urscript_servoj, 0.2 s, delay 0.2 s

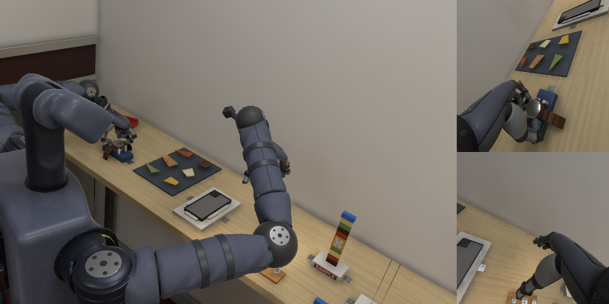R joints 97 23 -67 88 62 -98 57, 606 -71 214, 0 0 -100, 100 0 0, 96, tips 15 -12 123, 21 106 124, 4 106 125, -13 107 122, -28 104 102. L joints 59 94 -59 99 107 -56 -25, 466 488 42, -1 0 -100, -90 44 0, 29, tips 16 -17 107, 16 -77 108, 6 -44 73, -10 -40 64, -21 -39 57. Torso joints 576. Camera -199 -741 855, 61 62 -49, 76 -62 16
servoj([1.7000, 0.4010, -1.1776, 1.5317, 1.0880, -1.7091, 1.0025]) # right
rq_move(0) # right
set_thumb([0.015, -0.012, 0.123]) # right
set_index([0.021, 0.106, 0.124]) # right
set_middle([0.004, 0.106, 0.125]) # right
set_ring([-0.013, 0.107, 0.122]) # right
set_little([-0.028, 0.104, 0.102]) # right
servoj([1.0299, 1.6436, -1.0320, 1.7226, 1.8710, -0.9714, -0.4429]) # left
rq_move(179) # left
set_thumb([0.016, -0.017, 0.107]) # left
set_index([0.016, -0.077, 0.108]) # left
set_middle([0.006, -0.044, 0.073]) # left
set_ring([-0.010, -0.040, 0.064]) # left
set_little([-0.021, -0.039, 0.057]) # left
set_torso([0.576])

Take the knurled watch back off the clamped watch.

servoj([1.6984, 0.4027, -1.1780, 1.5342, 1.0875, -1.7083, 1.0034]) # right
servoj([1.1714, 1.4011, -1.0565, 1.3499, 2.1017, -1.4971, -1.2995]) # left
set_thumb([0.015, -0.016, 0.107]) # left
set_index([0.016, -0.076, 0.108]) # left
set_middle([0.006, -0.044, 0.075]) # left
set_ring([-0.010, -0.040, 0.065]) # left
set_little([-0.021, -0.039, 0.060]) # left
